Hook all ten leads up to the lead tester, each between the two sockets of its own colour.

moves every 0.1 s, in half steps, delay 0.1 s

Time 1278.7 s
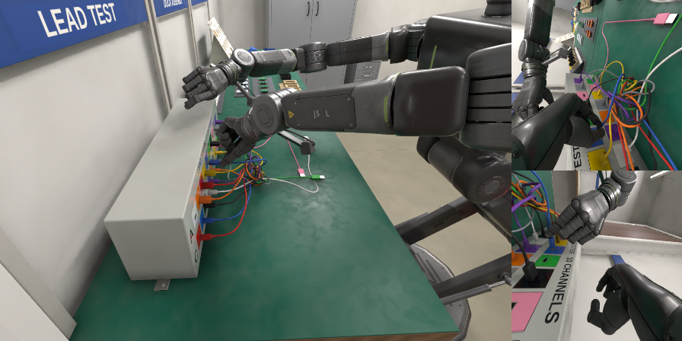C534 R454559406417542463521463410006t517532606i518562608m506543574r490540566l479539559e547550495 L479583385436577497504500400000t515462625i517448626m507456574r490459566l479461559e561521309

L487498498t501487495i502512496m500500498r500500498l500500498
L485496498t501480491i503521491m500500497r500500497
L485496500t501477490i504522490m500500497r500500497l501500497
L485496498t501478491m500500497r500500497
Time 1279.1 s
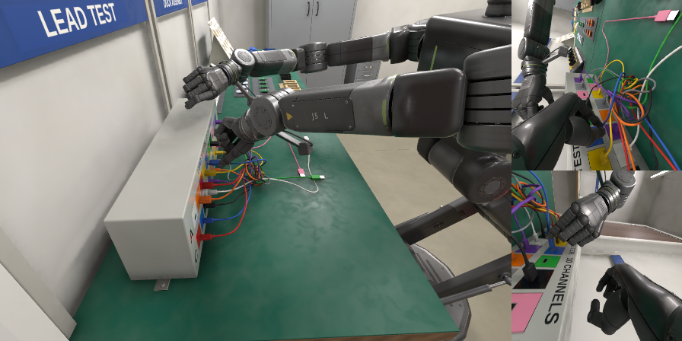C534 R454559406417542463521463410006t517532606i518562608m506543574r490540566l479539559e547550494 L478583384436577498504500400000t517461625i518449625m507456572r490459565l479460558e561521310

L484496496m500500497r500500497l501500498
L484496494m500500497r500500497l500500498
L484498496m500500497r500500497l500500498
L485498498m500500497r500500497l500500498
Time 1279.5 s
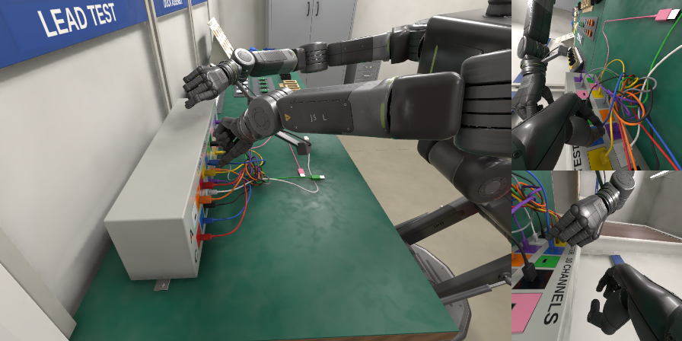C534 R454559406417542463521463410006t517532606i518562608m506543574r490540566l479539559e547550494 L478584384437577498504500400000t516461625i517449625m507456568r490459561l479460555e560522310

L487498500
L488496502m500500497r500499497l500499498
L487494500
hold
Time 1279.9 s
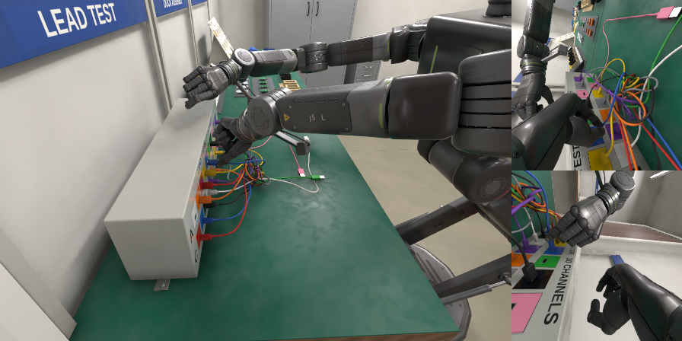C534 R454559406417542463521463410006t517532606i518562608m506543574r490540566l479539559e547550494 L477584385437577498504500400000t516461625i517449625m507456565r490459558l479460553e560522311

L486494496m500499499r499499499l500499499
L488494493
L488496495
hold
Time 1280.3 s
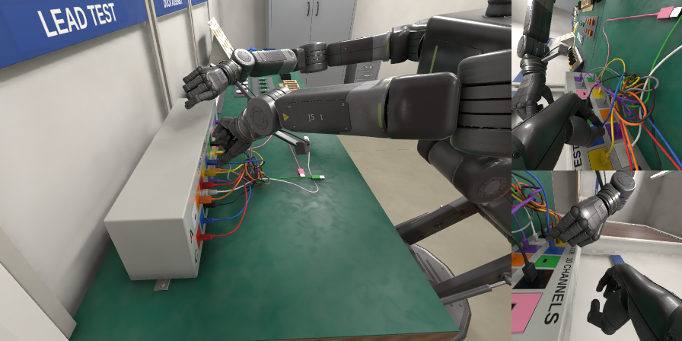C534 R454559406417542463521463410006t517532606i518562608m506543574r490540566l479539559e547550494 L477584385437578498504500400000t516461625i517449625m507455563r490458556l478459551e560523311

L487496498
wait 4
L487496498
L485496498
L484496501
L482496501
hold
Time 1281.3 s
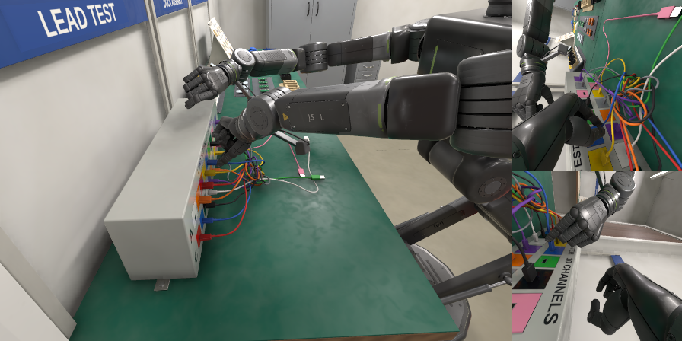C534 R454559406417542463521463410006t517532606i518562608m506543574r490540566l479539559e547550494 L477584385437578498504500400000t516461625i517449625m507455563r490458556l478459551e560523311

L483496499
L484496494
L483498493
L483500493
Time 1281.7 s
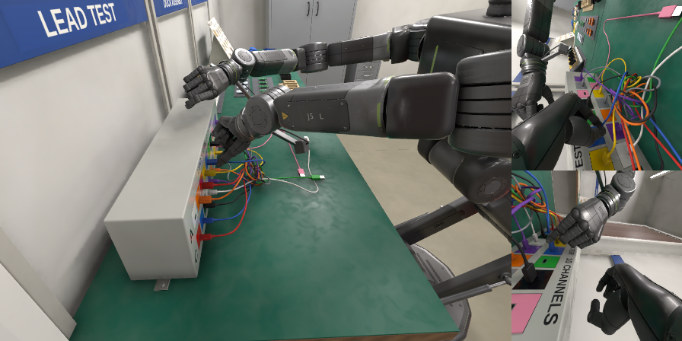C534 R454559406417542463521463410006t517532606i518562608m506543574r490540566l479539559e547550494 L477583385437578498504500400000t518461625i517449625m507455563r490458556l478459551e560523311

L484502494
L482502497
L483502499
L483500499
L482498497
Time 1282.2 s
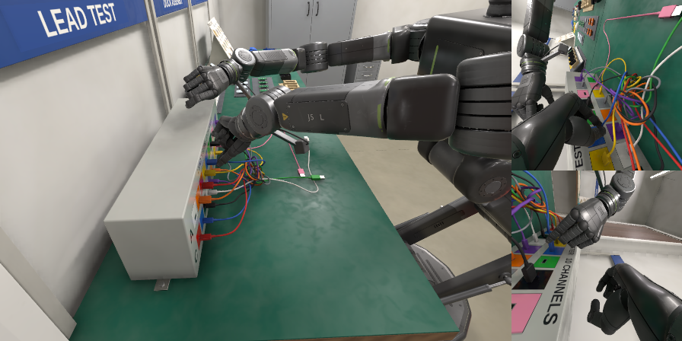C534 R455558406417542463521463410006t517532606i518562608m506543574r490540566l479539559e547550494 L477583385437577498504500400000t518461625i517449625m507455563r490458556l478459551e560523311

hold
L482500495
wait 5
L492500494t499481492i503518492m500500501r500499500
L500500494t498493496i500504497m500501505r500500502l500501501
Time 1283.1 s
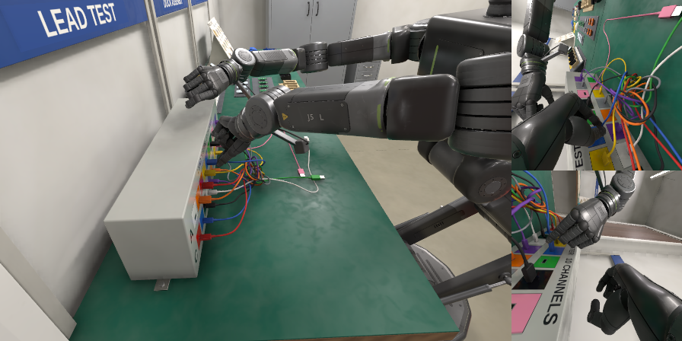C534 R454559406417542463521463410006t517532606i518562608m506543574r490540566l479539559e547550494 L477583385437577498504500400000t518461625i517449625m507455563r490458556l478459551e560523311

L503500495t497508499i498489500m500502508r500502507l501502506
L505498496t497513500i498484500m500500506r500501505l501502507
L508496498t497515501i498484500m500499504
L513492500i499485500m500500502r500500502l500500503e504486499
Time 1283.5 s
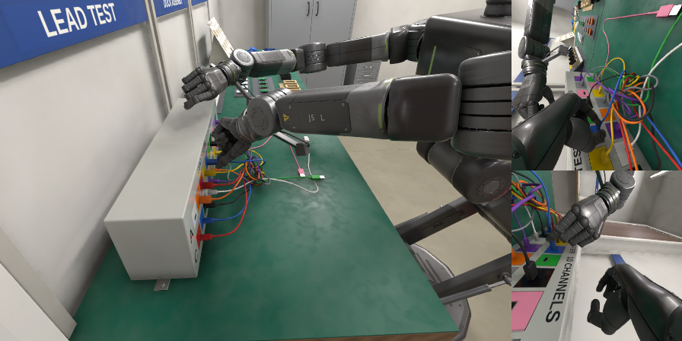C534 R453559406417542463521463410006t517532606i518562608m506543574r490540566l479539559e547550494 L477583384436577498504500400007t515469624i515438625m507456570r490459562l479461557e560522310

L528486502t500503500i500496500m499500502r500500502e509472495
L541476504500498500500i500501500m499500502r500500502e513460494
L546476507498490501500t500499500m500500502r500500502e514450498
L543474510498484501500t500499500e512458498
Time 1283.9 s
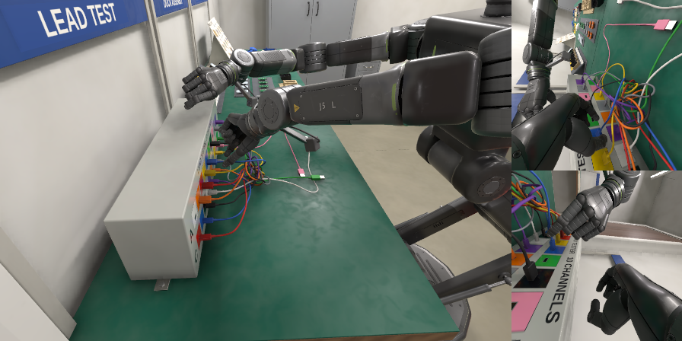C534 R454559406417542463521463410006t517532606i518562608m506543574r490540566l479539559e547550495 L482581384436577497505500400016t515475624i515431625m506456573r490459564l478461559e562517309

L544478514498478501500
L542476514501470502500i500501500
L543474516501468504500
L540472515501468504500
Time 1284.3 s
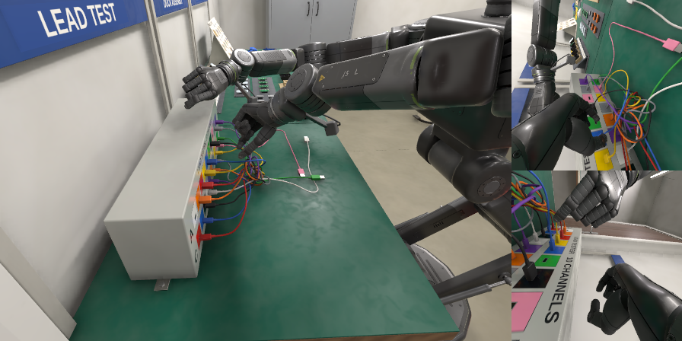C534 R454559406417542463521463410006t517532606i518562608m506543574r490540566l479539559e547550495 L491576387436576486521499402015t515474624i515432625m507456574r490459565l479461559e565513307

L538474514499470504500
L533478513499474502500
L524486510501484502500
L512494505500492500500
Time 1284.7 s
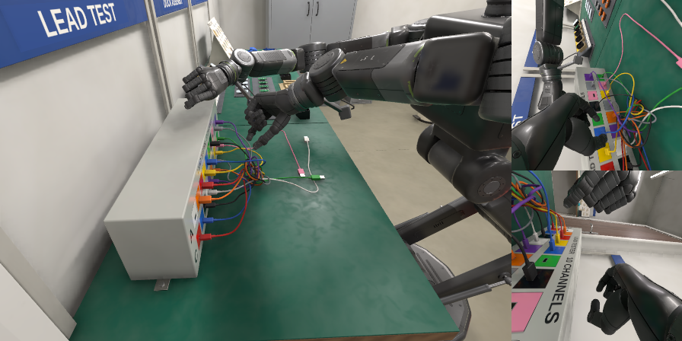C534 R454559406417542463521463410006t517532606i518562608m506543574r490540566l479539559e547550495 L497572389439574474540500408015t515474624i515432625m507456574r490459565l479461559e564514308

L504498501500498500500
hold
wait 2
Lt500506501i499493502
Lt500518502i499479502
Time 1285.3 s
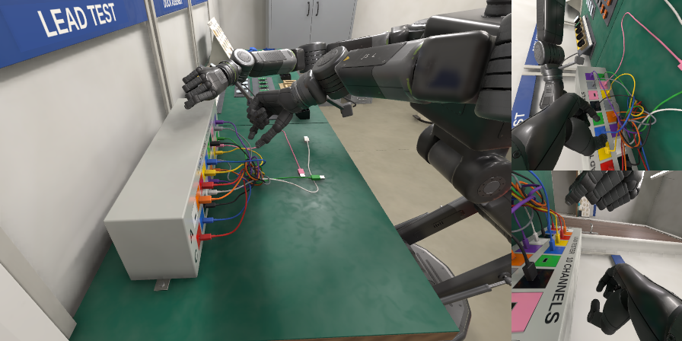C534 R454559406417542463521463410006t517532606i518562608m506543574r490540566l479539559e547550494 L498571389439574473541500409015t515474624i515432625m507456574r490459565l479461559e563514308

Lt500530500i500469499
Lt500531498i501471497
Lt500521497
hold
